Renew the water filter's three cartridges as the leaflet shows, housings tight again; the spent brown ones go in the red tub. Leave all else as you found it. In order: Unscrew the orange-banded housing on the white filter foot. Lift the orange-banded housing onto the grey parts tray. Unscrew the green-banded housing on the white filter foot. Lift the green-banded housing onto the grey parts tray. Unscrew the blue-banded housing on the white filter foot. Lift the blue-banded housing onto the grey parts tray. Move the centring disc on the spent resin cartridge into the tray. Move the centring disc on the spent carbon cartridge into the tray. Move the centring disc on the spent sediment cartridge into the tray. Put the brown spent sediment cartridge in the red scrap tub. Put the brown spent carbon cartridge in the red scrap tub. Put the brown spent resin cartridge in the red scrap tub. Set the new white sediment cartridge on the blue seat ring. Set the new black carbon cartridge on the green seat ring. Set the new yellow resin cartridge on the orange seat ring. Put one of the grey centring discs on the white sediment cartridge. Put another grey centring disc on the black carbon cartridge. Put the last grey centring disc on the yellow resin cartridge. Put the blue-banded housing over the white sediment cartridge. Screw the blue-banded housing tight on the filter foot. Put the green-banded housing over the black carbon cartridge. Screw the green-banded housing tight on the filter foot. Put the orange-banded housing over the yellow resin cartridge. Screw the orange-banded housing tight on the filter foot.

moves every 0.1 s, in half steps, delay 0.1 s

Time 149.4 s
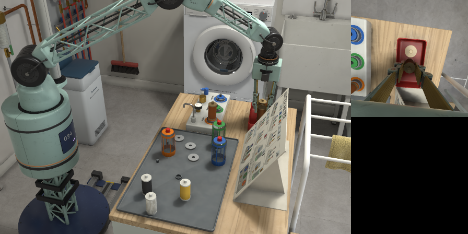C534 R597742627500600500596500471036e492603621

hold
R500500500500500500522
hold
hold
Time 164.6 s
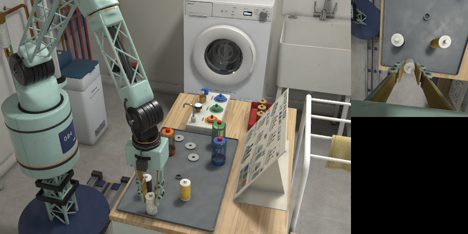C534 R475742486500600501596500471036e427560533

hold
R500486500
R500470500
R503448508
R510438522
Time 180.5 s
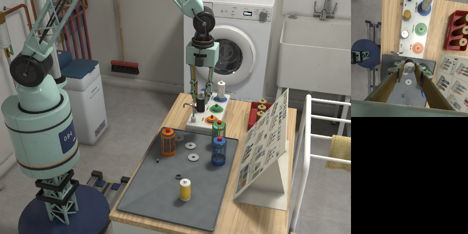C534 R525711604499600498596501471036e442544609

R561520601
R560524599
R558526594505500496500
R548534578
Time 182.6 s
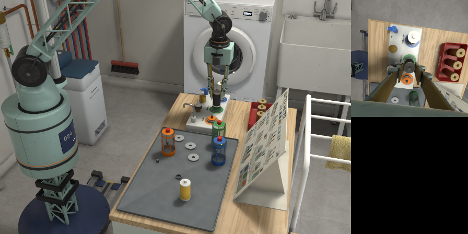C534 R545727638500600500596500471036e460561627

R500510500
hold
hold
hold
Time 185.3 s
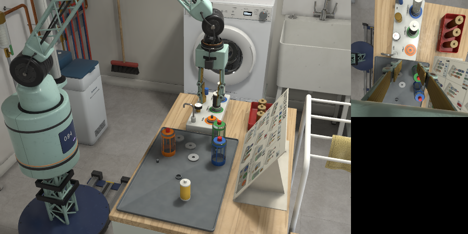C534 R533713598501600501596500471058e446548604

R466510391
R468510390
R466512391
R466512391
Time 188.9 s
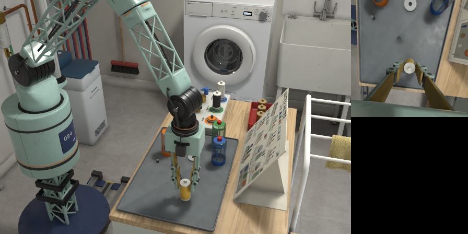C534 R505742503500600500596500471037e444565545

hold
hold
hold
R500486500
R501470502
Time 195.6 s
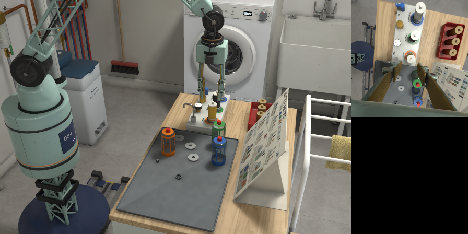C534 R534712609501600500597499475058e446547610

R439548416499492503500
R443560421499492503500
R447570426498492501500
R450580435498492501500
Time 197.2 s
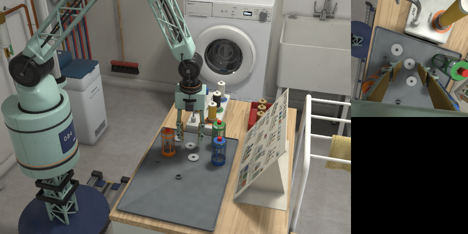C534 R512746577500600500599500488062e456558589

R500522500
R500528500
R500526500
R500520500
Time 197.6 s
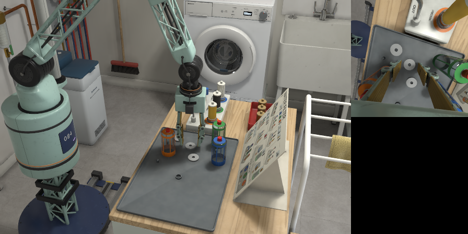C534 R512750577500600500599500488062e459561589

R500510500
hold
hold
R500500500500498500474
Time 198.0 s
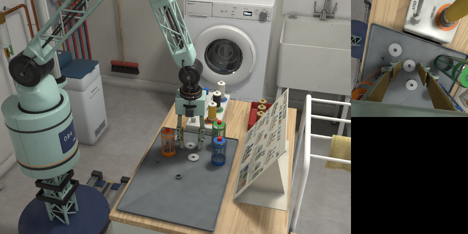C534 R512753577500600500599500488062e460563588

hold
R500500500
hold
hold
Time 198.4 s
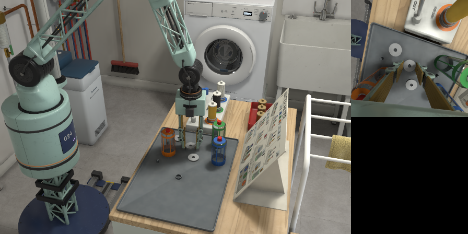C534 R512753577500600500599500488045e460563588

hold
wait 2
R500486500
R501468502
R504436511500502500500
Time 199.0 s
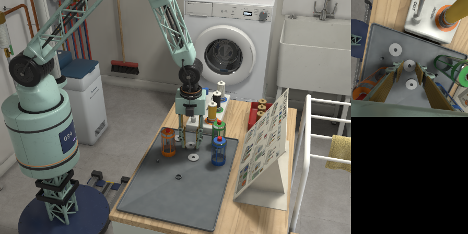C534 R512751577500600500599500488045e460562588

R511416524
R519404540500504500500
R526406554501506502500
R532408565501506502500
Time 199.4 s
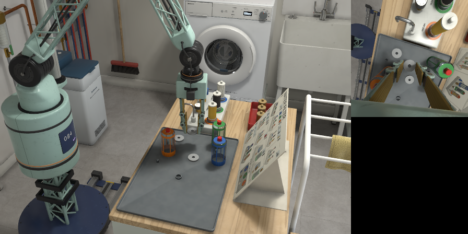C534 R515734583501600500599499486045e450552593

R536412570501504502500
R538418573501504502500
R540428579503506501500
R545450588503506501500
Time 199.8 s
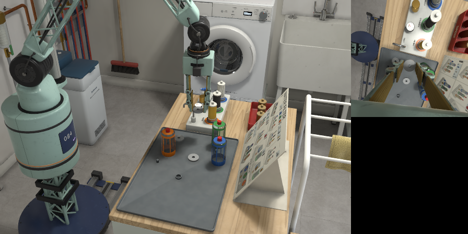C534 R521716598500600499598499482045e442545604

R549472597503504501500
R553492604502504499500
R553498608504506499500
R553500608503506497500
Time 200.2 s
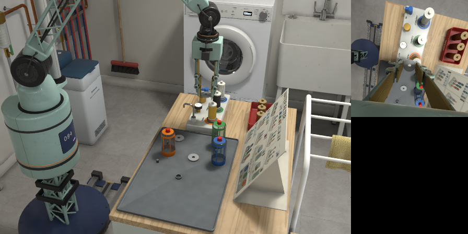C534 R531710618499600498598500479045e444546614

R552504607504504499500
R553502608504504499500
R552502607504506499500
R551506605503506497500
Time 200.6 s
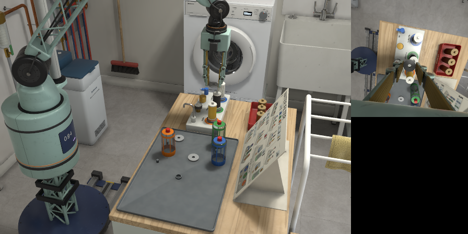C534 R541710640499600499597501475045e450551626

R550510601503504497500
R542520585503504497500
R532526565
R520530537
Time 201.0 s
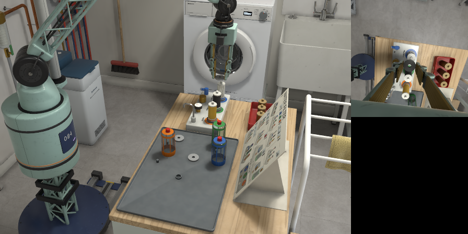C534 R550713659499600498596500471045e457559637

R508526516
hold
R500504500
hold
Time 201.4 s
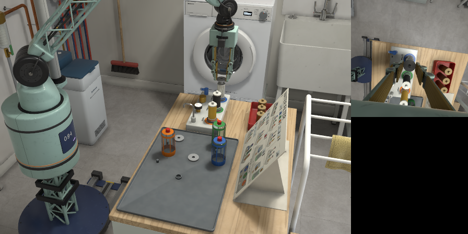C534 R552717662500600500596500471045e459562640

hold
hold
R500502500
R500504500
R500506500
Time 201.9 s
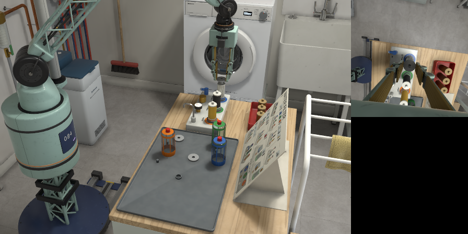C534 R552717662500600500596500471045e459562640

R500508500
R500510500
R500510500
R500510500
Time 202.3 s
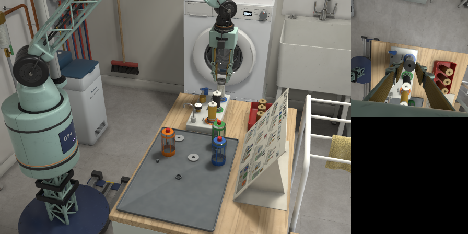C534 R552719662500600500596500471045e460563640

R500510500
R500510500
R500508500
R500506500
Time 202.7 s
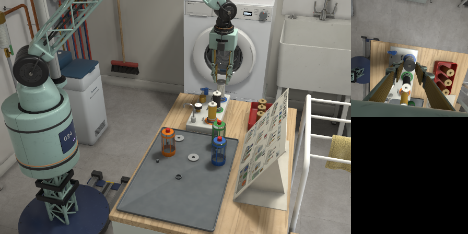C534 R552721662500600500596500471045e461564640

hold
hold
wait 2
R500500500500500500517
hold
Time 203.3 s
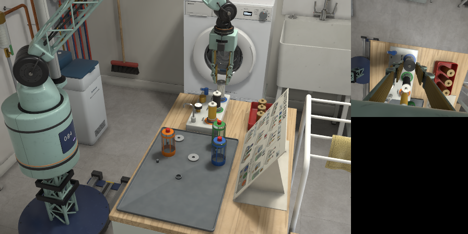C534 R552721662500600500596500471045e461564640

hold
hold
hold
R500498500
R500492500
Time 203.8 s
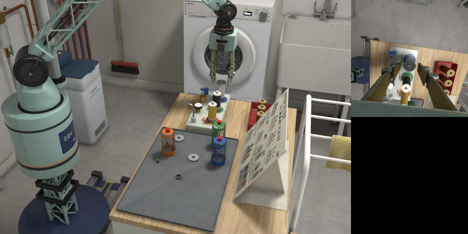C534 R552721662500600500596500471062e461564640

R500480500
R495468493
R485456482
R468458461
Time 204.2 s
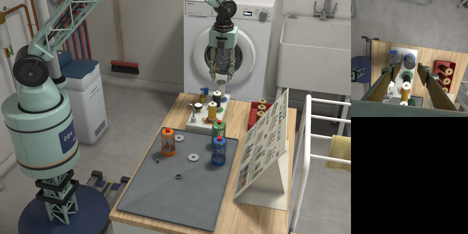C534 R551717661500600500596499471062e459562640

R450468435
R439486416
R433494410
R431498412
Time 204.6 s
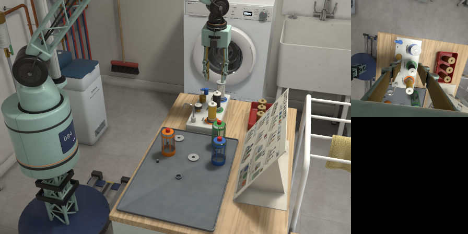C534 R541711647502600500596499471062e451553632

R431500412
R431502410
R433502410
R433504412
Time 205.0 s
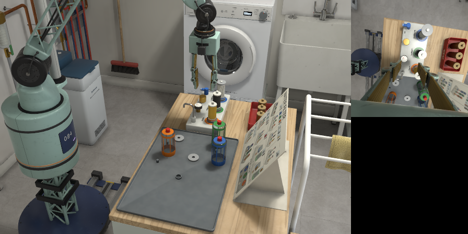C534 R527711629502600501596499471062e442545622

R431504412
R431506410
R431506410
R434514414
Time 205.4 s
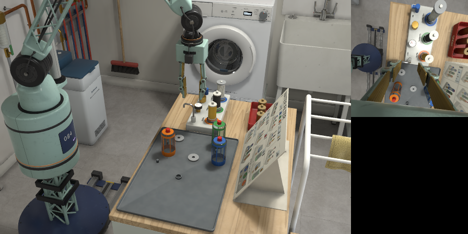C534 R513712611502600501596499471062e435540612

R437526417
R446548428
R458574445
R475592467
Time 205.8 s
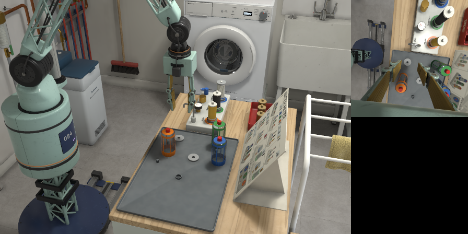C534 R501719595501600502596499471062e432538603

R490604485
R499596498
R501582502
R501558502
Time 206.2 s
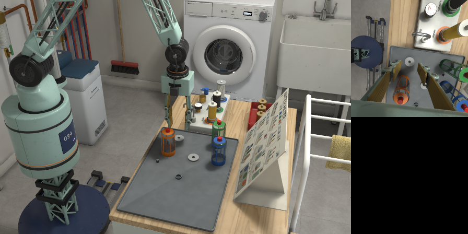C534 R499739592500600501596500471062e445548598

R500538500
R500520500
R500508500
hold
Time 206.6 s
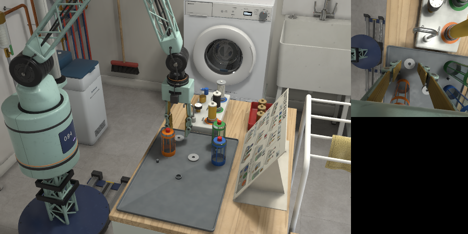C534 R499746592500600500596500471062e452553598

hold
R500508500
R500518500
R502528499
R502528499
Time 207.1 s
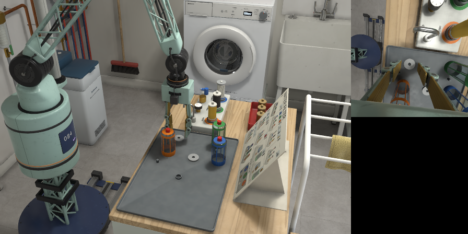C534 R499748592500600500596500471062e454554598

R502522499
R500514500
R498506501
hold
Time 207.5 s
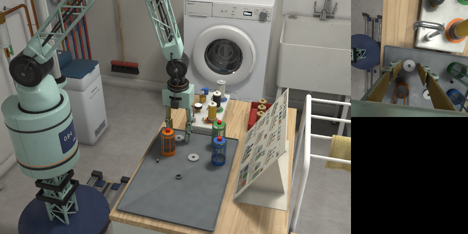C534 R500753592500600500596500471062e457558597

R500500500
R502500499500500500474
hold
hold
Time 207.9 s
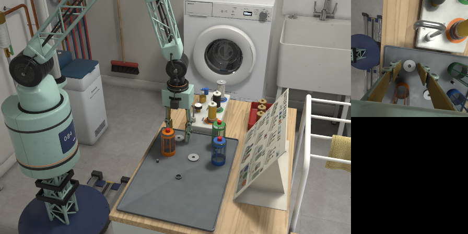C534 R499753592500600500596500471062e457558597

hold
hold
hold
hold
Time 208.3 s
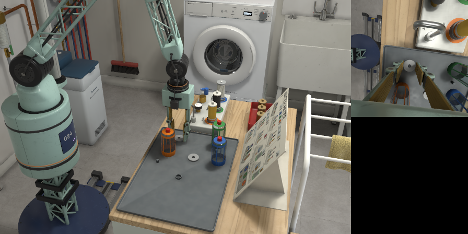C534 R499753592500600500596500471045e457558597

hold
R500486500
R500468500
R501440504
R507418508
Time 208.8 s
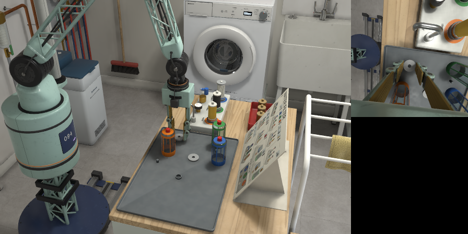C534 R500750592500600500596500471045e455556598

R514400514
R520394520
R527396526
R533398531
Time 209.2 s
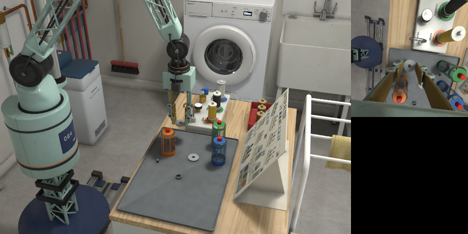C534 R502731594501600500596499471045e441544601

R537418537
R544444544
R558470558
R571486572
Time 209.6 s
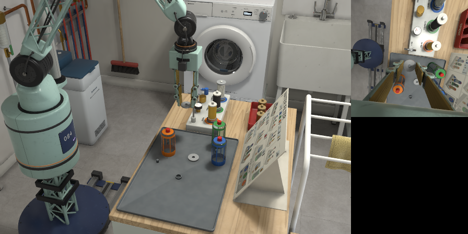C534 R509713602501600499596499471045e433538607

R580496579
R581498581
R581498581
R581498581
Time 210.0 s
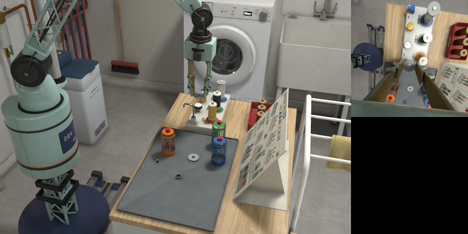C534 R524711617499600499596501471045e441544615

R580500579
R571504572
R557518556
R537532536
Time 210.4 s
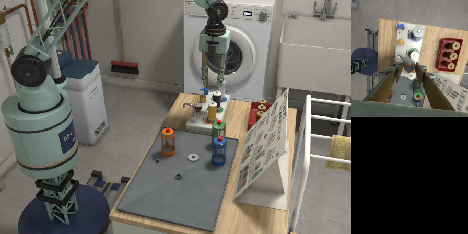C534 R540710633499600499596501471045e450551624

R519534516
R507526506
R500514500
hold
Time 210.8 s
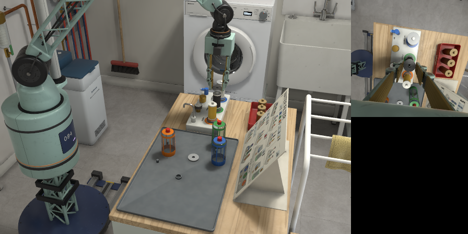C534 R545716638500600499596500471045e455556627

hold
R500500500
hold
R500502500
R500504500
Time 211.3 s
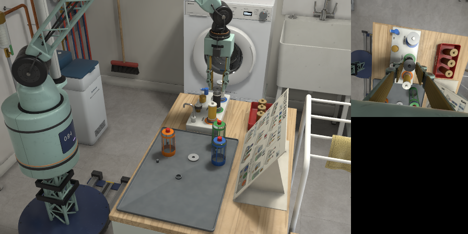C534 R545717638500600500596500471045e455556627

R500506500
R500508500
R500510500
R500510500
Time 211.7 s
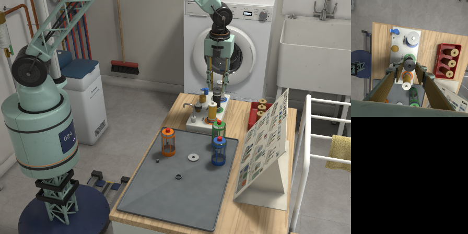C534 R545718638500600500596500471045e456556627

R500510500
R500510500
R500510500
R500508500
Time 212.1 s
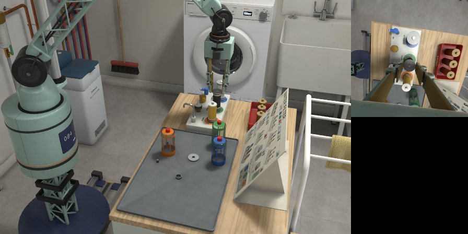C534 R545720638500600500596500471045e457557627

R500504500
hold
R500500500
hold
R500500500500500500517
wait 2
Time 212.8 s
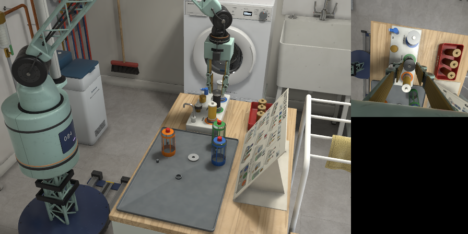C534 R545721638500600500596500471045e457558627

hold
hold
hold
R500496500
R500488500
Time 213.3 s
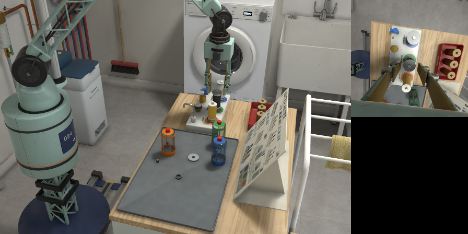C534 R545721638500600500596500471062e457558627

R499476498
R495462487
R486456469
R476462441
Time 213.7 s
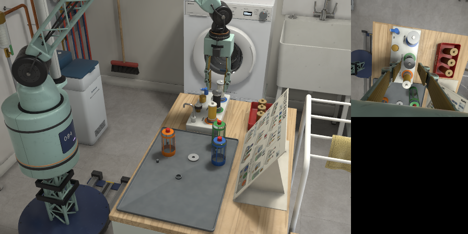C534 R544715637500600500596500471062e455556626

R467476416
R463490401
R461498399
R459502400
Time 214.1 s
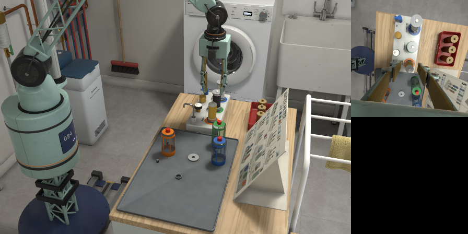C534 R538711619501600501596499471062e448549617

R460504398
R460508398
R460516398
R461522401
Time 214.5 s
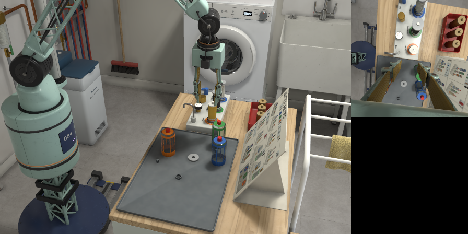C534 R530712598501600501596500471062e444546606

R462528403
R463540407
R465552411
R468566420
